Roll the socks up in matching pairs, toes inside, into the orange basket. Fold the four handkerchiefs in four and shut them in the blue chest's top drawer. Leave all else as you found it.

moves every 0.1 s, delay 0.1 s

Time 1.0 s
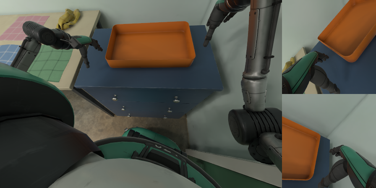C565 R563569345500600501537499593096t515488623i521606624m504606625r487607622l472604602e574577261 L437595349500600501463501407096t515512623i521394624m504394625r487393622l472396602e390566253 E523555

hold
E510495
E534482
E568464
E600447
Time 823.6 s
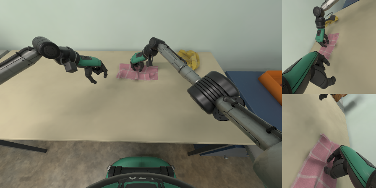C554 R498613382503598518402499520006t515533624i515564627m506544574r490540566l479539559e554560296 L454591341500600500428500430024t515481624i515426625m506457574r490460566l479461559e387553259 E500545

Rt500505500i502489499
Rt500505500i502487498
Rt500505500i502486497
Rt500506500
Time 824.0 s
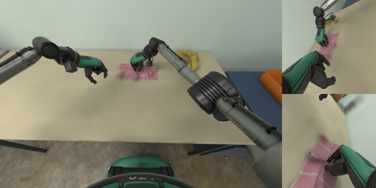C554 R498613382502598518402499520000t515539625i515559627m506544574r490540566l479539559e554560296 L454591341500600500428500430024t515481624i515426625m506457574r490460566l479461559e387553259 E500545

Rt500504499i501492498
Rt502512495i503484494m500500498r500501499l500501499
R502508500t503521490i505474489m500500497r500500497l501500497
Rt503527487i506469485m500500497l501500497
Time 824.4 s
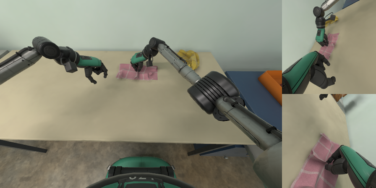C554 R498613382503598518402500520000t514541625i516556627m506544574r490540566l479539559e554560296 L454591341500600500428500430024t515481624i515426625m506457574r490460566l479461559e387553259 E500545

Rt503527488m500500497r500500497l501500497
Rm500500497r500500497l501500498
Rm500500497r500500497l500500498
Rm500500497r500500497l500500498
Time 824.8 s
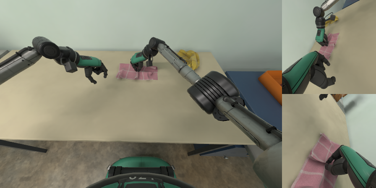C554 R498613382503598518402499520000t515541624i516555626m506544570r490540562l479539556e554559296 L454591341500600500428500430024t515481624i515426625m506457574r490460566l479461559e387553259 E500545

Rm500500497l500500498
Rm500500497r500501498l500501498
Rm500500497
Rr499501498l500501499
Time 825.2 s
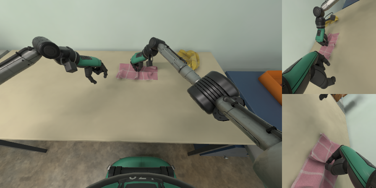C554 R498613382503598518402499520000t515541624i516555626m506544566r491540558l479539553e554559296 L454591341500600500428500430024t515481624i515426625m506457574r490460566l479461559e387553259 E500545

R503506500m500501498l500501499
R503501500r500501499
R503495500r500502499l500501499
R501489500
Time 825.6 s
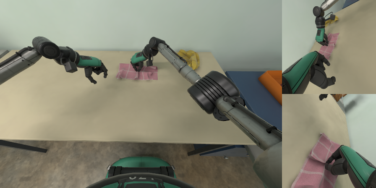C554 R498613382503598517402500520000t515541624i516555626m506545563r490541557l478541551e555559296 L454591341500600500428500430024t515481624i515426625m506457574r490460566l479461559e387553258 E500545

R499485500t503523490i505473488
R500484499t502515495i503481493
R500484499t502513496i503483494
R500485500
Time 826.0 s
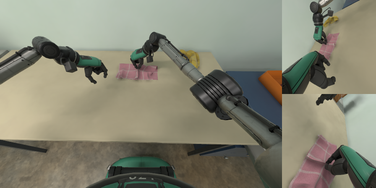C554 R499607382504598517402500520000t515540625i517554626m506545563r490543556l478542551e556559296 L454591341500600500428500430024t515481624i515426625m506457574r490460566l479461559e387553258 E500545

R500487501
R500492500
hold
hold
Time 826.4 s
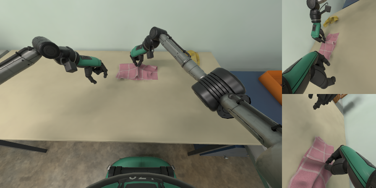C554 R499602382504598517402500520000t516540625i518554626m506545563r490543556l478542551e557557296 L454591341500600500428500430024t515481624i515426625m506457574r490460566l479461559e387553258 E500545

R500500500
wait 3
R500504499
R500509499
R500512499
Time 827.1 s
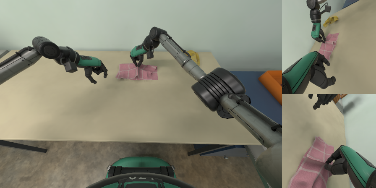C554 R499603382504598517402500520000t516540625i518554626m506545563r490543556l478542551e557558296 L454591341500600500428500430024t515481624i515426625m506457574r490460566l479461559e387553258 E500545

R501512499
R501512499
R501512500
R500512499
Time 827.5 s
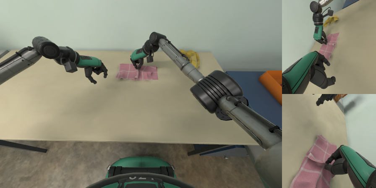C554 R499608381504598517402500520000t516540625i518554626m506545563r490543556l478542551e556559296 L454591341500600500428500430024t515481624i515426625m506457574r490460566l479461559e387553258 E500545

R501511499
hold
R500501500
hold
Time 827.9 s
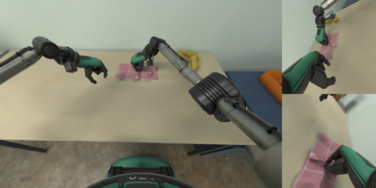C554 R499612381504598517402500520000t516540625i518554626m506545563r490543556l478542551e556560295 L454591341500600500428500430024t515481624i515426625m506457574r490460566l479461559e387553258 E500545

hold
R500500500499500500500
R500501500
R500502500t501514495
R500502500
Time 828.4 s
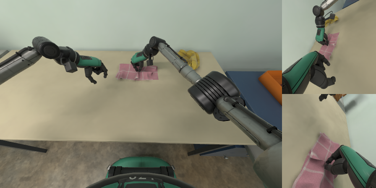C554 R499613381504599516402501520000t515540625i518554626m506545563r490543556l478542551e555559295 L454591341500600500428500430024t515481624i515426625m506457574r490460566l479461559e387553258 E500545

R501503500t501515494i502483493
Rt501518493i502480492
Rt501520492i501478491
Rt501523491i501475489
Rt502525489i503473487
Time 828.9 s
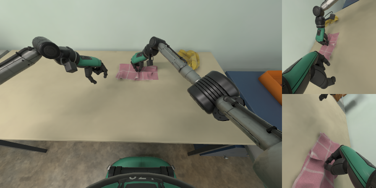C554 R499613381504599517402500520000t516540625i519553626m506545563r490543556l478542551e554559296 L454591341500600500428500430024t515481624i515426625m506457574r490460566l479461559e387553258 E500545

Rt503528487i504472486
Rt503522490i504477489m500500501r500500501l500500501
Rt502501498i501498498m500499505r500500503
Rt501480500i499521500m500499508r500498509l501498505
Rt500474500i498527499m500501507l501498507
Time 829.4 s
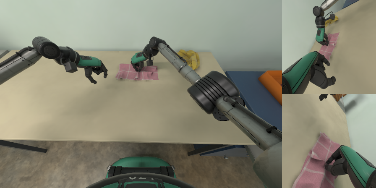C554 R499613381504599517402500520000t515540624i516554626m506545565r490543557l478542552e554559296 L454591341500600500428500430024t515481624i515426625m506457574r490460566l479461559e387553258 E500545

Rt499475500i498530499m500499506r500499505
Rt500484499i499522498m500499504r500500502l500499504
Rt500494500i500513498l500500502
hold
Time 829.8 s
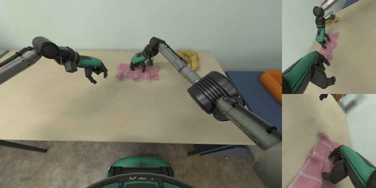C554 R499613381504599516402500520034t515514624i515582624m506543573r490541565l479539559e554559295 L454591341500600500428500430024t515481624i515426625m506457574r490460566l479461559e387553258 E500545

Rt501499500i500496501
Ri500492502
Ri500492502r500499500
R501502500t501500501i500495501
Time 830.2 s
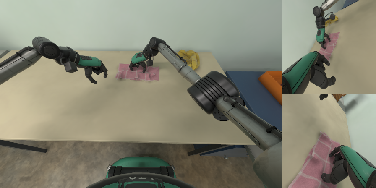C554 R499613381504599516402501520038t515512624i515585625m506543574r490541566l478539560e554559296 L454591341500600500428500430024t515481624i515426625m506457574r490460566l479461559e387553258 E500545

Rt500501500i500495500
R502503500t500503500i501495500
Rt501514499i502486499m500500498r500501498l501500498
R502504500500500499500t502523497i503477497m500500497r500500497l501500497
